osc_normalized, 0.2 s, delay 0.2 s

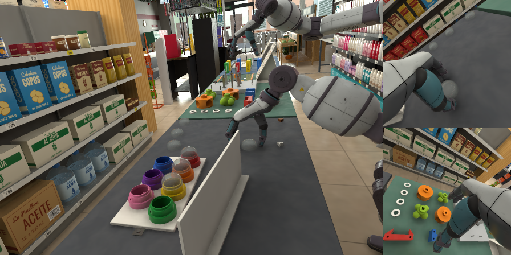R 763 59 272, 0 0 -100, 100 0 0, 119, tips 21 -14 152, 30 130 154, 6 130 155. L 520 577 21, 0 0 -100, -94 -34 0, 60, tips 21 -18 153, 30 -99 155, 6 -98 155. Base. Camera 179 1320 402, 58 -73 -35, -80 -58 -12

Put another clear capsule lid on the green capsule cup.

[0.000, 0.000, 0.000, 0.000, 0.000, 0.000, -1.00, 0.000, 0.000, 0.000, 0.000, 0.000, 0.000, 0.000, 0.000, 0.000, 0.001, -0.002, 0.000, 0.000, 0.000, 0.000, 0.16, 0.000, -0.014, -0.003, 0.000, 0.013, 0.000, 0.000, 0.000, 0.000, 0.000, 0.000, 0.000]
